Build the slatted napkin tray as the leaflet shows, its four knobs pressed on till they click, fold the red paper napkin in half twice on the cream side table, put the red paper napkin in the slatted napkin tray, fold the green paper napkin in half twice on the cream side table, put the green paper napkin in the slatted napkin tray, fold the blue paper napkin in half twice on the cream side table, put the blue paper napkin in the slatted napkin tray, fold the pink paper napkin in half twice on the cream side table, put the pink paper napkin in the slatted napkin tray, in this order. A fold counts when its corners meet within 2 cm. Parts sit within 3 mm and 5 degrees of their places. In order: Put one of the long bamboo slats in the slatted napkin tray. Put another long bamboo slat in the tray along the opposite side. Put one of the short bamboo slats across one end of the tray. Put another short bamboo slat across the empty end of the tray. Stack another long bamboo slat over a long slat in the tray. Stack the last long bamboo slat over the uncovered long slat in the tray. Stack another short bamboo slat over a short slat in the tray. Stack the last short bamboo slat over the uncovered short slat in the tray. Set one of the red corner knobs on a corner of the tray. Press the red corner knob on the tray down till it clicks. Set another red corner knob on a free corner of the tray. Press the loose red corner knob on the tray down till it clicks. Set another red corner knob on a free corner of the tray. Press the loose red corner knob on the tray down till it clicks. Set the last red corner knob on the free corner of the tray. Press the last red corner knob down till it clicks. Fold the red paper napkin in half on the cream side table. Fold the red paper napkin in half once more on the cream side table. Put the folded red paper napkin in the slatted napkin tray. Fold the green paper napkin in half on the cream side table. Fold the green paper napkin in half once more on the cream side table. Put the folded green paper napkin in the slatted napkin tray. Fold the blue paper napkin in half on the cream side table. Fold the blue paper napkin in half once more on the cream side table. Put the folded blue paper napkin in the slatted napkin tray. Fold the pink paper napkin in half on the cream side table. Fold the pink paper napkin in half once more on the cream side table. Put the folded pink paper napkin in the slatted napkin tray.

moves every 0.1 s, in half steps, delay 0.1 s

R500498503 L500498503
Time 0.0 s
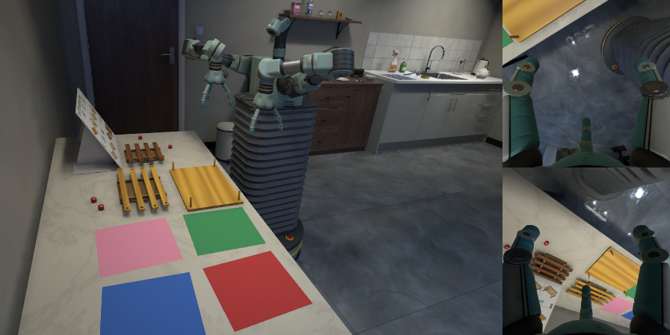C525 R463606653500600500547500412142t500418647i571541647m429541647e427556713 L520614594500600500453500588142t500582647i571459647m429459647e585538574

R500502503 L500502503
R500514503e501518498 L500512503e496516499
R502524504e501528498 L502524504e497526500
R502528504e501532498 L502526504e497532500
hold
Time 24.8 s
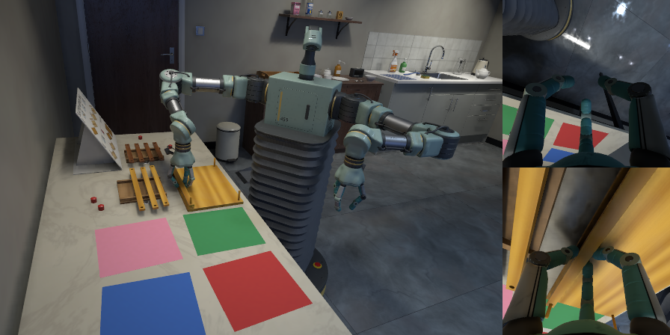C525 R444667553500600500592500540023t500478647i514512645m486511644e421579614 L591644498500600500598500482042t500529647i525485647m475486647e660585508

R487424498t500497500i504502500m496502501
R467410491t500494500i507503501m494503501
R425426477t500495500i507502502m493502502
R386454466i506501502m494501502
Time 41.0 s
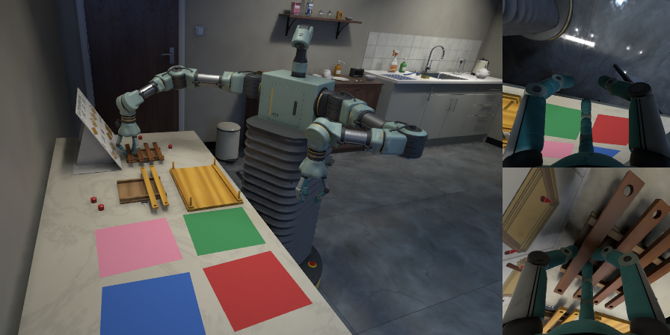C525 R372667618500600500591500541020t500478646i512509644m488509644e419584666 L562644507500600500593500463042t500529647i525485647m475486647e632585503

R504464501t500508497i496495498m504496498
R509438494500504500500t500507498i498496499m502496499
R522416484500510500500t500506498i499497499m501497499
R550420460500520500500t500505498i500498500m499497500e502460501
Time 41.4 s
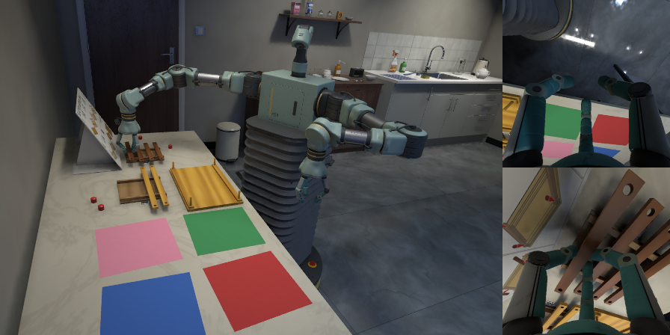C525 R373659617500600500592500539019t500478647i512509644m488510644e419581668 L562644507500600500593500463042t500529647i525485647m475486647e632585503

R586442431500534500500t500504498i502498500m498498500e498464486
R613470407501544498500t500503499i503499501m497499501e499464472
R627490395501550498500t500502499i503499501m497499501
R631496393501552498500t500503499m498499500
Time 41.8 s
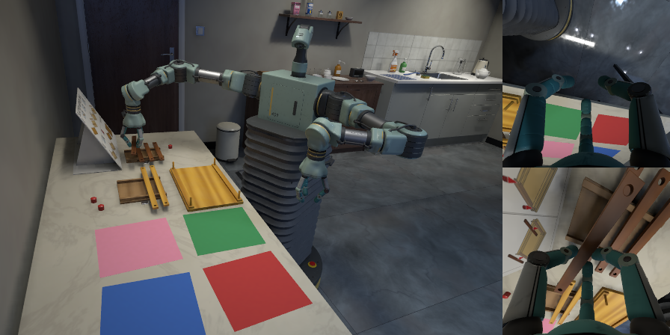C525 R385652606500600500597501522022t500477647i513510645m487510645e419575665 L562644507500600500593500463042t500529647i525485647m475486647e632585503

R631498393500554500500i501498500m499498500
R631496393500554500500
R631496393498556499500t500505498i499497499m501497499e502466397
R632496391498554499500
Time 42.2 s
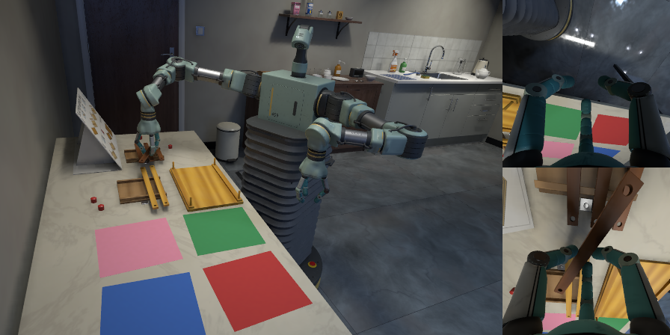C525 R406652589499600500600501492023t500477647i514510645m486510645e419571653 L562644507500600500593500463042t500529647i525485647m475486647e632585503

R631498393498554499500
R631498393500554500500t500506498i498497499m502497499
R630498395500554500500
R631496393498554499500e544468356
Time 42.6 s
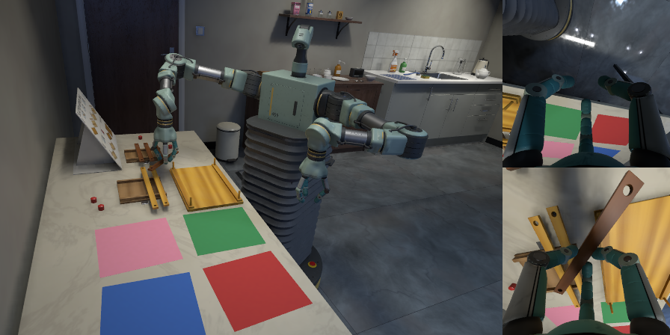C525 R428652570499600500593501463021t500478646i513510645m486510645e422565632 L562644507500600500593500463042t500529647i525485647m475486647e632585503

R631496393498554499500
R631496393498554499500m501497499
R628498394500554500500t500505498i499497499
R628498394500554500500t500504499m500498500
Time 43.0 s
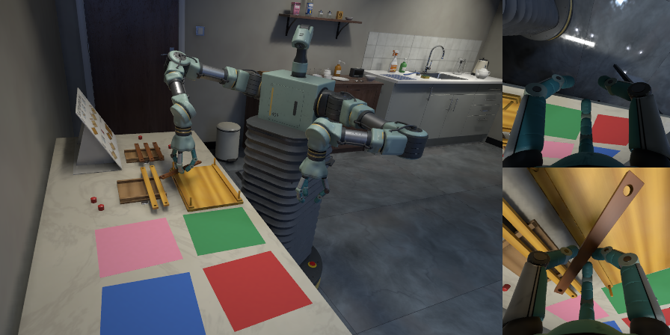C525 R452652550499600500575501434021t500478646i513510645m487510645e431560609 L562644506500600500593500463042t500529647i525485647m475486647e632585503

R628498394498554499500i500498500
R627498395498554499500e592512382
R624498400498550499500i501498500
R601506421498542499500t500503499m499498500
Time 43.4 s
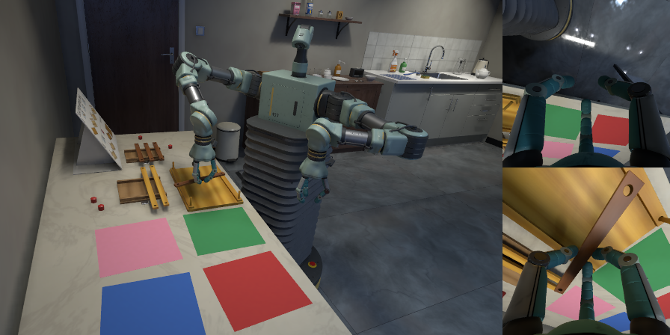C525 R470652534500600501554501416022t500478647i514510645m486510645e447560589 L562644506500600500593500463042t500529647i525485647m475486647e632585503

R568518448498528499500i502499500m498499500
R533524475t500502499
hold
hold
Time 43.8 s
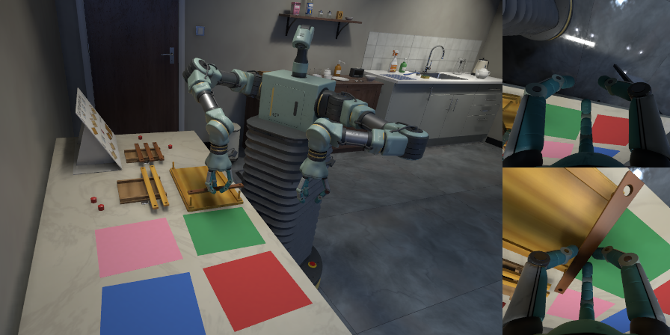C525 R482655525500600501540501409023t500477647i515511645m485511645e454563581 L562644506500600500593500463042t500529647i525485647m475486647e632585503

Rt500504498i499498499m501497499
R500498503499500502500t500506498i497497498m504496498
Ri496496498
Rt500508498i495495498m505495498
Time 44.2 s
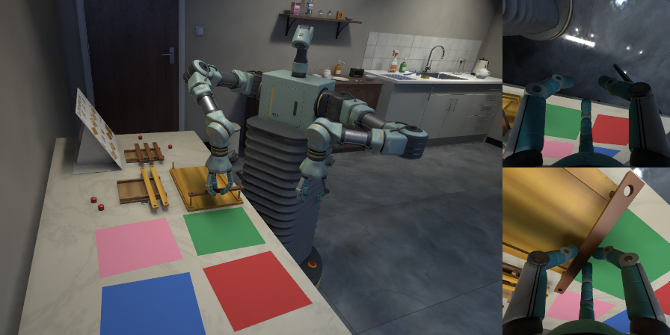C525 R482656525500600500540500408022t500478646i514510645m486510645e455563581 L562644507500600500593500463042t500529647i525485647m475486647e632585503

hold
Rt500507498i498496499m503496499
Rt500505498i500497500m500497500
R496496505t500504498i502498500m498498500
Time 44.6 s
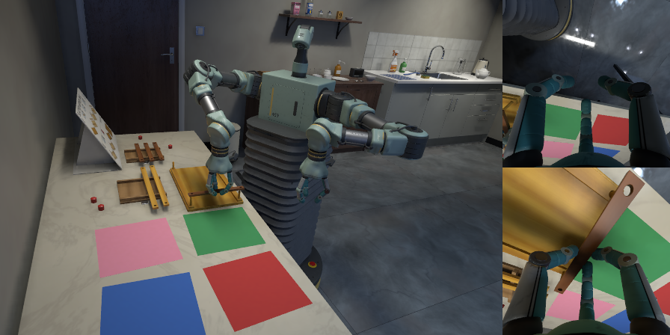C525 R482656525499600500540500408021t500478647i513510645m487510645e455563581 L562644506500600500593500463042t500529647i525485647m475486647e632585503

Rt500503499i502499500m498499500
R496498505t500502499i502499500m498499500
hold
R499498504t500502499i502499500m498499500
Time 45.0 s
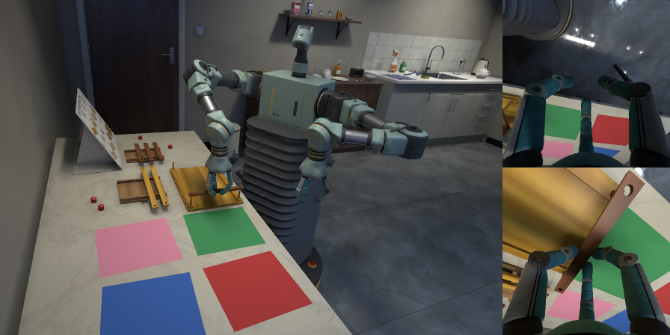C525 R481656525499600500540500409023t500477647i514510645m486510645e454563581 L562644506500600500593500463042t500529647i525485647m475486647e632585503

Ri502499501
Ri501499500
Rt500504499i498498499m502498499
R498504503
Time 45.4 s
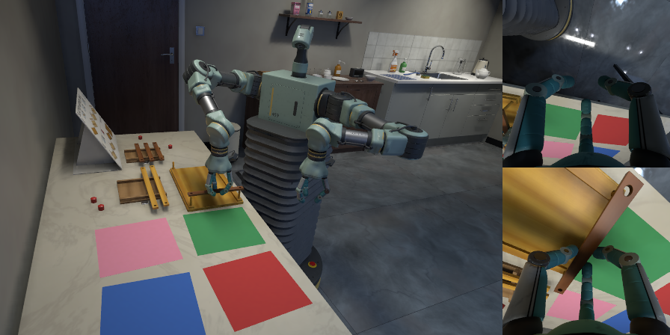C525 R481656525499600500540500409024t500477647i515511646m485511645e454563581 L562644506500600500593500463042t500529647i525485647m475486647e632585503

R498512503500502500500i497498499m503498499
R498524503t500503499i499498500m501499500
R499532502t500502499i500499500m500499500
R500540503i501498500m499498500
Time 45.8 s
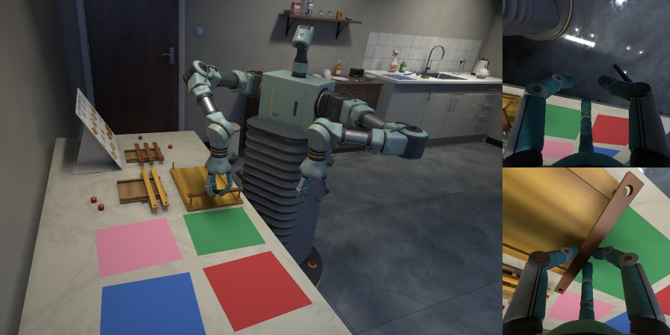C525 R481659525499600500540500408023t500478647i515511646m485511646e454565580 L562644506500600500593500463042t500529647i525485647m475486647e632585503

R500544503i501499500m498498500
R499536504i502499500m498499500
Rt500502499
Ri501499500m499499500
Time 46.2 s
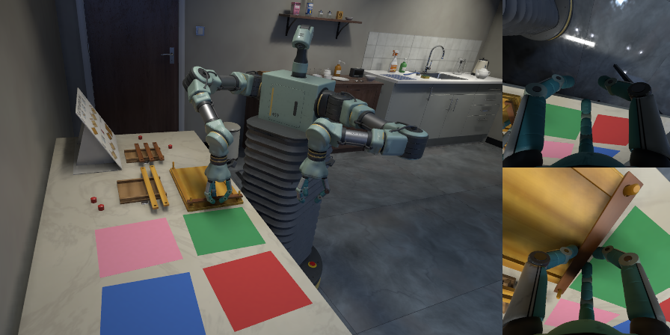C525 R481666525499600500540501408025t500477647i516511646m484511646e454570579 L562644506500600500593500463042t500529647i525485647m475486647e632585503

Rt500503499i499498500m502498500
R500498503t500505498i496496498m504497498
Rt500506498i495496498m505496498
Rt500505499i497497499m503497499
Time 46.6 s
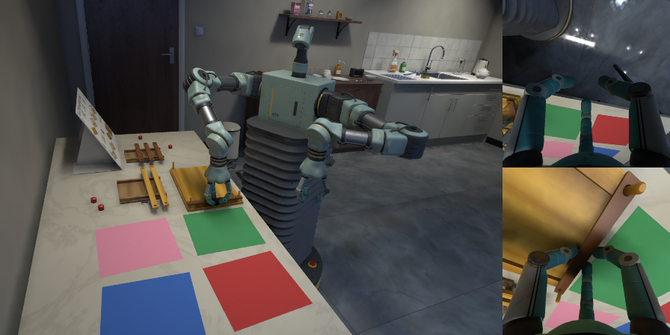C525 R481666525499600500540500408023t500478647i514510646m486510645e454570579 L562644506500600500593500463042t500529647i525485647m475486647e632585503

Rt500504499i499498500m501498500
Rt500503499i501499500m499499500
Rm499499500
Rt500502499i501499500m498499500
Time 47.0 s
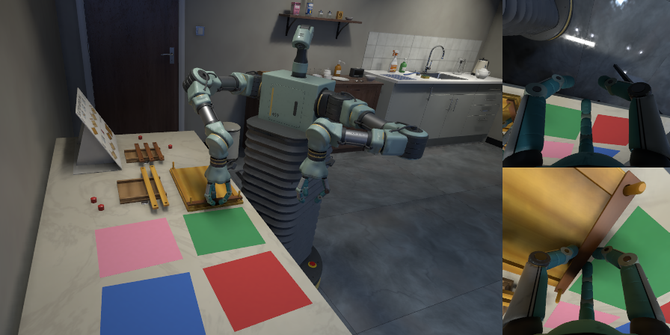C525 R481666525499600500540500408023t500477647i515511646m485511646e454570579 L562644506500600500593500463042t500529647i525485647m475486647e632585503

Ri501499500
Ri502499500
R500498503t500502499
Rm499499500
Rt500501500i501500500m499500500
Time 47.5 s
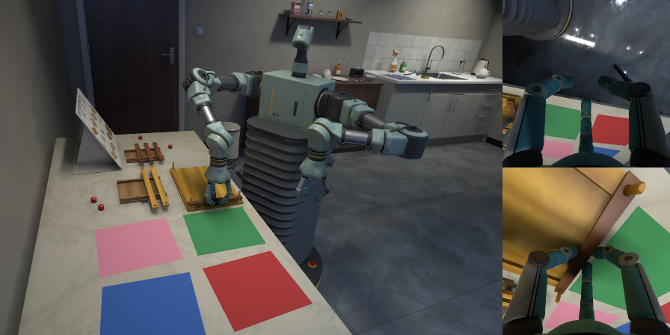C525 R481666525499600500540500408025t500477647i516511646m484511646e454570579 L562644506500600500593500463042t500529647i525485647m475486647e632585503

R500500503t500501500i499500500m500499500
R500490503t500499500i500501500m499501500
R500468503t500497500i502501500m498501500
R493440510500496500500t500496500i504502500m496502500
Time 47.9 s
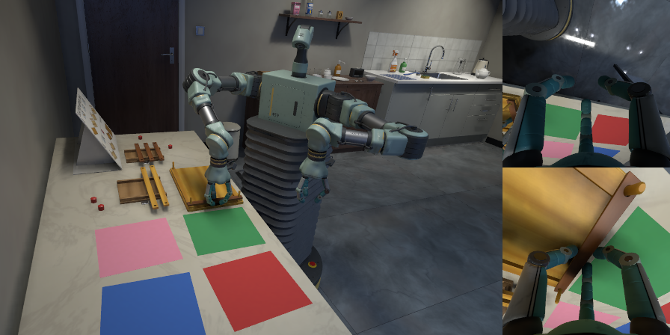C525 R481665525499600500540500408027t500476647i516512646m484511646e454569579 L562644506500600500593500463042t500529647i525485647m475486647e632585503

R475418527500490500500t500494500i507503500m493503500
R449418552500478500500t500496499i507503500m493503500
R417442585500462500500e420462588
R391472611501450498500i503501501m497501501e401486611
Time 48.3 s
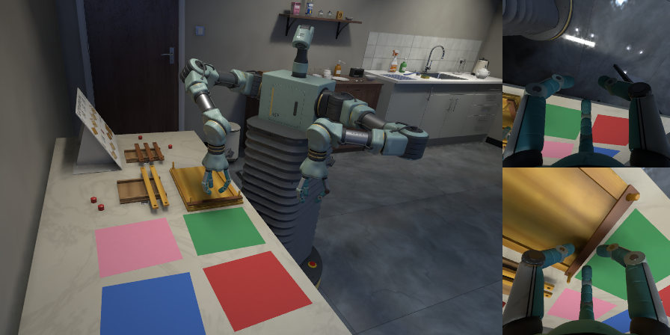C525 R475653531499600500549500413040t500470646i523515646m477515646e447561588 L562644506500600500593500463042t500529647i525485647m475486647e632585503

R374492626501444498500e395504629
R369498630501442498500t500501500
R371498631500440500500i501499500
R374498630500440500500
